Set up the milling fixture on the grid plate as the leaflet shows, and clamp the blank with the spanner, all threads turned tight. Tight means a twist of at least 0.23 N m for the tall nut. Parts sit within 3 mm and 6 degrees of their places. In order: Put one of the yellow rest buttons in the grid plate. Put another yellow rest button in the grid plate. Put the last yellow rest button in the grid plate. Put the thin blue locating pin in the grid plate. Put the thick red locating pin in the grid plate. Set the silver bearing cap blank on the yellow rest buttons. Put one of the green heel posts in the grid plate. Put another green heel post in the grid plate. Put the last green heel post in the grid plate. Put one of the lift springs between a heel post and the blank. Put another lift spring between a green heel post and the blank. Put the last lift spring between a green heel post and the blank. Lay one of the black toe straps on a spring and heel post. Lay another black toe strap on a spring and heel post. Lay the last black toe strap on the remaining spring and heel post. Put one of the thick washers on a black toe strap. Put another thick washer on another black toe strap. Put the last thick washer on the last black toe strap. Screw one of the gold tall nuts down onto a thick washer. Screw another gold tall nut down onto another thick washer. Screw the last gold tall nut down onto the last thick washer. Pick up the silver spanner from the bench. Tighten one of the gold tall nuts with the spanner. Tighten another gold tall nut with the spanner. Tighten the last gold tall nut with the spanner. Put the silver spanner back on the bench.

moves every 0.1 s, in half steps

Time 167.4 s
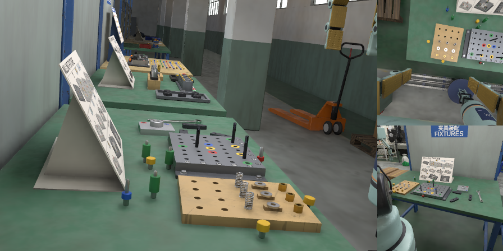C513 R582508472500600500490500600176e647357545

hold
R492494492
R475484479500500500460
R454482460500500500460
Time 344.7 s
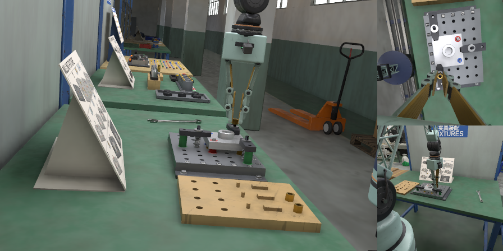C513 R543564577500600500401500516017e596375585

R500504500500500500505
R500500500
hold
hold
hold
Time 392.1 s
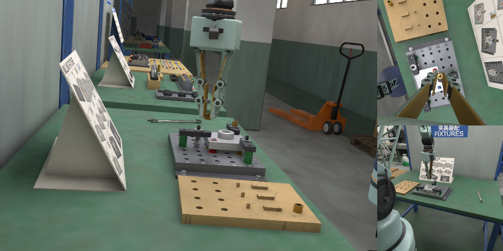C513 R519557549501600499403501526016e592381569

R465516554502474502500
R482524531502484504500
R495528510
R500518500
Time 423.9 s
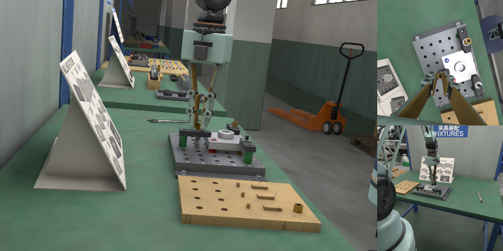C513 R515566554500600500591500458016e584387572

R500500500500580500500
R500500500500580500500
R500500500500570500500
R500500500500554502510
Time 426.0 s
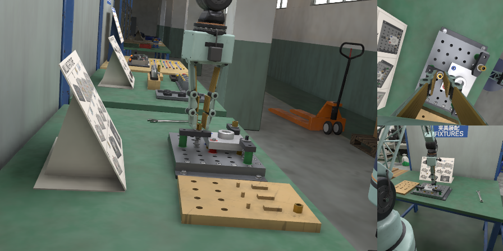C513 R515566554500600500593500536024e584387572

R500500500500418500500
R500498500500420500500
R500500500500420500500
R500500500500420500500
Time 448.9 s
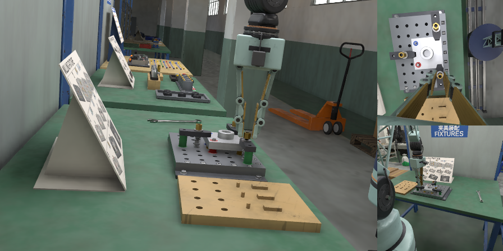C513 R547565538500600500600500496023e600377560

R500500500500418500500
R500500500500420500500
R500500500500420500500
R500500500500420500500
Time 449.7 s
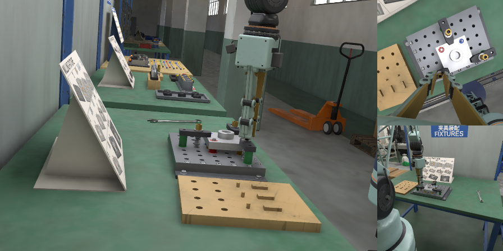C513 R547565537500600500535500594023e600377560

R500500500500420500500
R500500500500420500500
R500500500500418500500
R500500500500420500500
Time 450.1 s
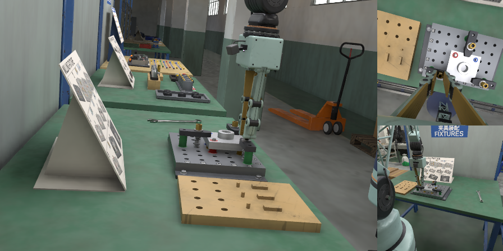C513 R547565537500600500482500598023e600377560

R500500500500420500500
R500500500500420500500
R500500500500418500500
R500500500500418500500
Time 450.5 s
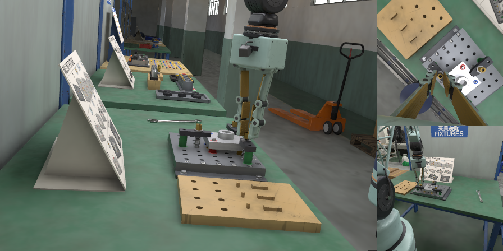C513 R547565537500600500423500563023e600377560

R500500500500420500500
R500500500500420500500
R500500500500420500500
R500500500500420500500
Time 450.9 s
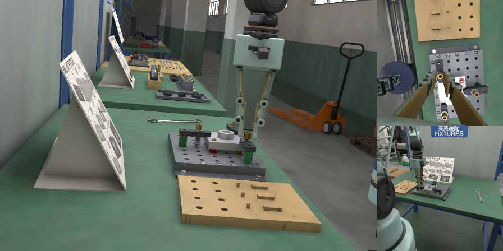C513 R547565537500600500400500506023e600377560

R500500500500418500500
R500500500500418500500
R500500500500420500500
R500500500500420500500
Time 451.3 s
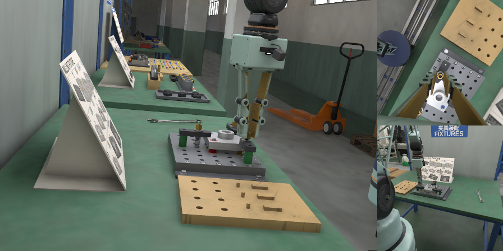C513 R547565537500600500415500447023e600377560

R500500500500420500500
R500500500500430500500
R500500500498444500500
R500500500498466500500
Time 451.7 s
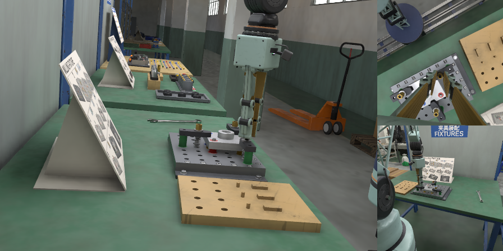C513 R547565537500600500454500411023e600377560

hold
hold
R498500500500502500491
hold
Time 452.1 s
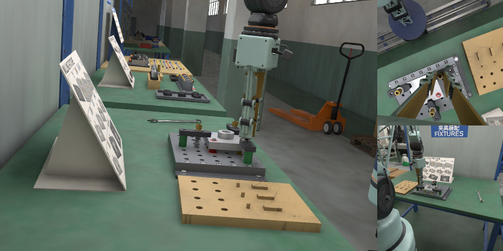C513 R547565537500600500459500409023e600377560

R500500500
hold
R500500500500500502496
hold
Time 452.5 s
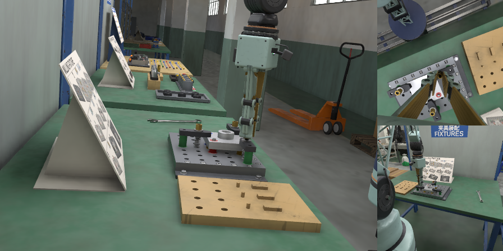C513 R547565538500600500458500409016e600377560

R500500500500500500500
hold
hold
R500500500500520500500
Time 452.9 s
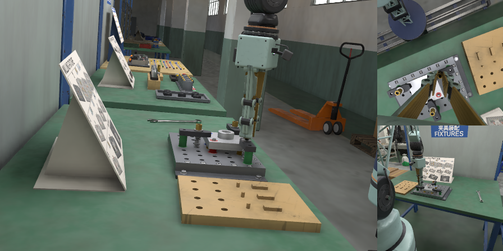C513 R547565538500600500458500409016e600377560

R500500500500544500500
R500500500500564500500
R500500500500574500500
R500500500500580500500
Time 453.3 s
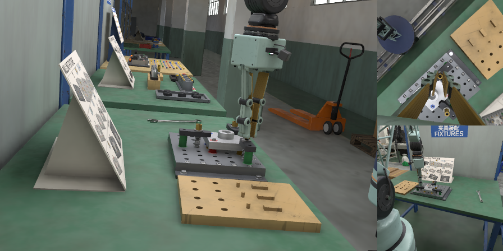C513 R547565538500600500423500436016e600377560

R500500500500580500500
R500500500500580500500
R500500500500582500500
R500500500500582500500
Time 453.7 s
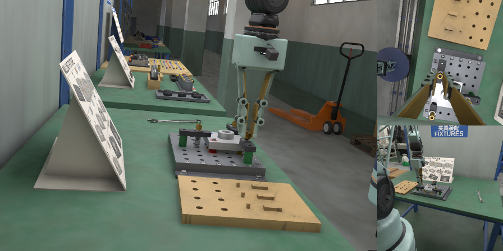C513 R547565537500600500400500493016e600377560

R500500500500580498500
R500500500500580500500
R500500500500582500500
R500500500498582500500
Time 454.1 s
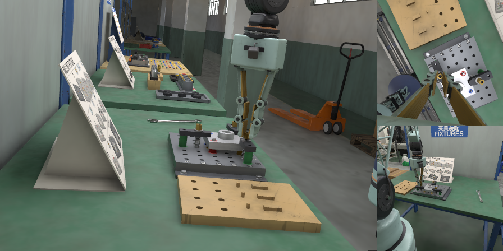C513 R547565537500600500415500553016e600377560

R500500500500580500500
R500500500500580500500
R500500500500580500500
R500500500498582500500
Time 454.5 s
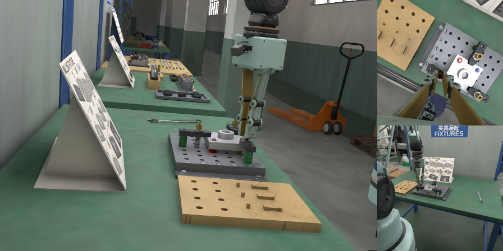C513 R547565538500600500454500589016e600377560

R500500500500582500500
R500500500500580500500
R500500500500580500500
R500500500498580500500
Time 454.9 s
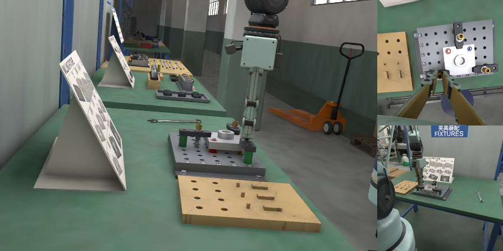C513 R547565538500600500523500597016e600377559

R500500500500580500500
R500500500500580500500
R500500500500582500500
R500500500498582500500
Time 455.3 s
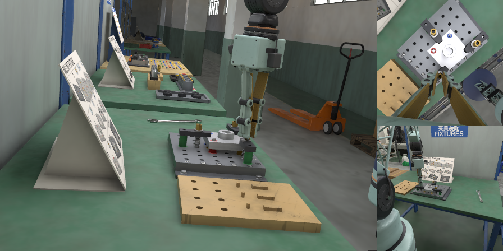C513 R547565538500600500575500566016e600377559

R500500498500580500500
R500500500500580500500
R500500498500580500500
R500500500498580500500
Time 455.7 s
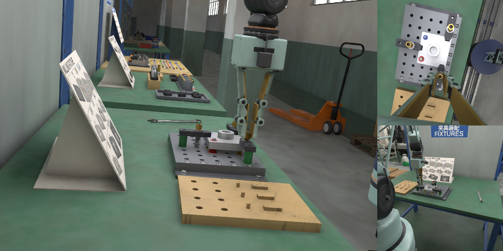C513 R547565538500600500600500510016e600377559

R500500500500582500500
R500500500500582500500
R500500498500580500500
R500500498500580500500
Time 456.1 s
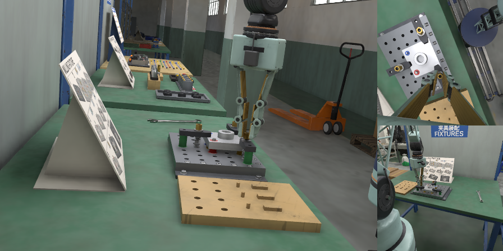C513 R547565538500600500586500449016e600378559

R500500500500570500500
R500500500498554502510
R500500500500532502507
R500500498500512500500
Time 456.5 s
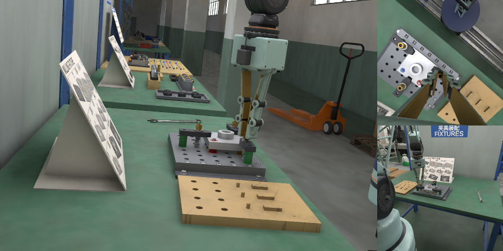C513 R547565538500600500560500420016e600377560

hold
hold
hold
hold
hold
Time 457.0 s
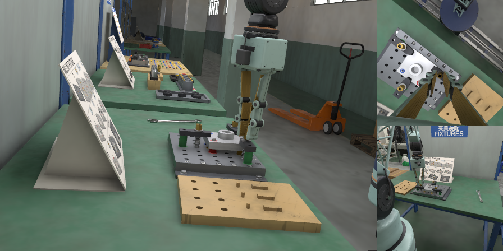C513 R547565537500600500558500418024e600377560

R500500500500478500500
R500500502500456500500
R500500500500438500500
R500500500500426500500
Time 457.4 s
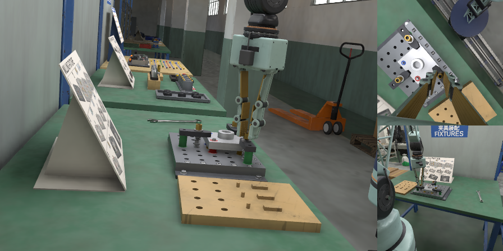C513 R547565538500600500574500433024e600377560

R500500500500418500500
R500500500500418500500
R500500500500420500500
R500500500500420500500
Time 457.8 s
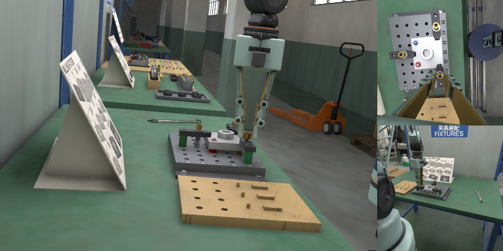C513 R547565537500600500599500488024e600377560

R500500500500420500500
R500500500500418500500
R500500500500418500500
R500500500500420500500
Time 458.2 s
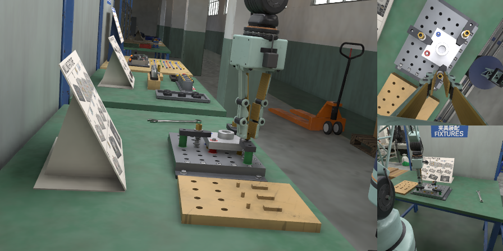C513 R547565537500600500583500555024e600377560

R500500500500420500500
R500500500500420500500
R500500500500418500500
R500500500500418500500
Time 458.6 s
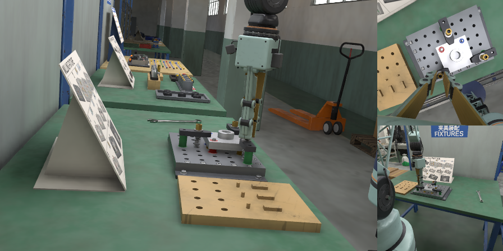C513 R547565537500600500543500590024e600377560

R500500500500420500500
R500500500500420500500
R500500500500420500500
R500500500500420500500
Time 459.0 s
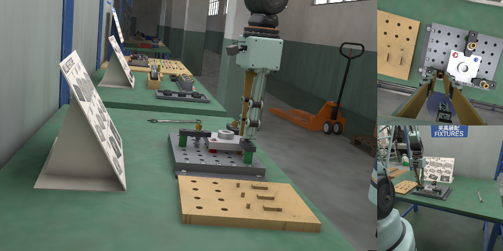C513 R547565537500600500482500598024e600377560

R500500500500418500500
R500500500500418500500
R500500500500420500500
R500500500500420500500
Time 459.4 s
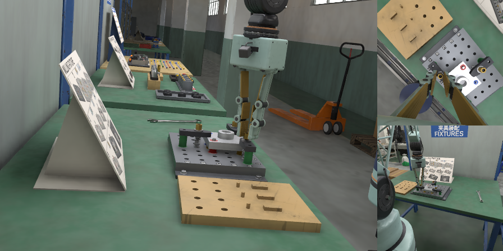C513 R547565537500600500428500569024e600377560

R500500500500418500500
R500500500500418500500
R500500500500420500500
R500500500500420500500
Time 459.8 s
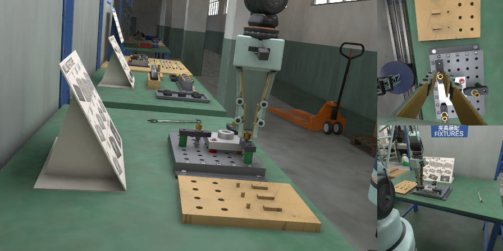C513 R547565537500600500401500514024e600377560

R500500500500420500500
R500500500500420500500
R500500500500420500500
R498500500500420500500
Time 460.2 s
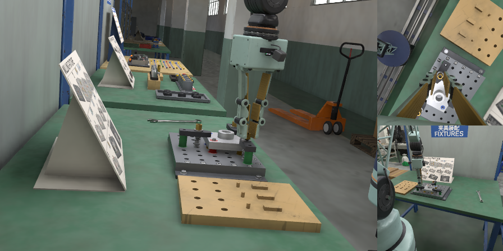C513 R547565537500600500415500447024e600377559

R498500500500420500500
R500500500500430500500
R500498500498444500500
R500498500498468500500
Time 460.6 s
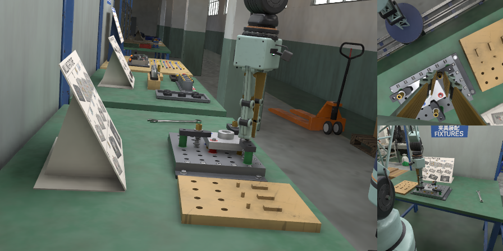C513 R547565537500600500454500411024e600377560

R500500502500490500500
hold
R500500500500500500491
hold
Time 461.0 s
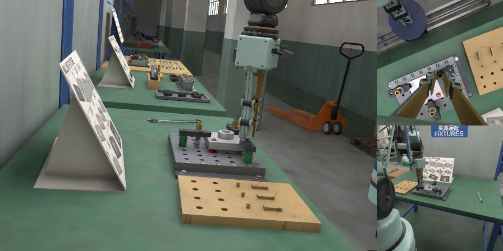C513 R547565538500600500459500409024e600377560

hold
hold
R500500500500500500496
hold
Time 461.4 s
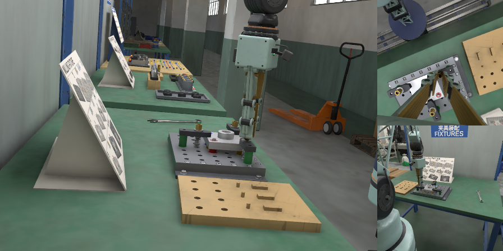C513 R547565538500600500459500409016e600377560

hold
hold
R500500500500522500500
R500500500500544500500
R500500500500562500500
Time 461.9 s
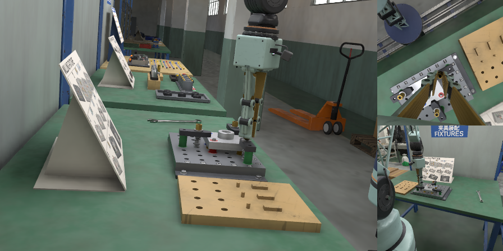C513 R547565538500600500444500417016e600377560

R500500500500574500500
R500500500500580500500
R500500500500580500500
R500500500500582500500
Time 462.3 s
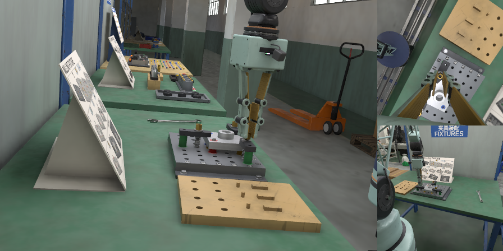C513 R547565538500600500407500462016e600377560

R500500500500582500500
R500500500500580500500
R500500500500580500500
R500500500500582500500
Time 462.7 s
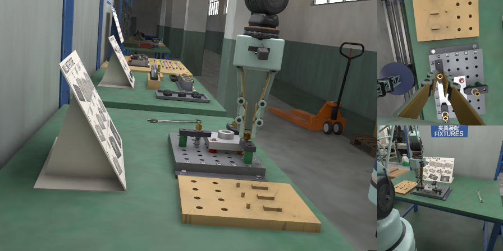C513 R547565537500600500403500524016e600377560

R500500500500582500500
R500500500500580500500
R500500500500580500500
R500500500500580500500
